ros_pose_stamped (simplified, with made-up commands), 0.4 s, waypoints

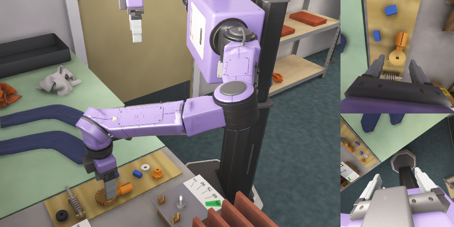R 352 70 364, 0 0 -100, 0 -100 0, 94. L 487 431 67, 0 0 -100, -36 93 0, 68. Base. Camera 419 1063 749, -15 -80 -58, -98 18 0
right_pose: {position: {x: 0.3522, y: 0.0696, z: 0.3638}, orientation: {x: 1.000, y: 0.000, z: 0.000, w: 0.000}}
right_gripper: {position: 0.0940}
left_pose: {position: {x: 0.4870, y: 0.4307, z: 0.0673}, orientation: {x: 0.185, y: -0.983, z: -0.002, w: 0.000}}
left_gripper: {position: 0.0680}
base: {forward: 0.0000, left: 0.0000, turn_left: 0.000}

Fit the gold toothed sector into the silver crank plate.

right_pose: {position: {x: 0.3521, y: 0.0694, z: 0.3640}, orientation: {x: 1.000, y: 0.000, z: 0.000, w: 0.000}}
left_pose: {position: {x: 0.4845, y: 0.4299, z: 0.0257}, orientation: {x: 0.177, y: -0.984, z: 0.000, w: -0.004}}
